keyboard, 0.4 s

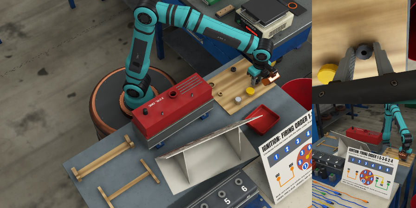R 394 1531 1213, 0 100 0, 81 0 58, 32. Camera 1553, -6 81 58, 100 7 0

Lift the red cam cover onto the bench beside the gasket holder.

> r8 z6
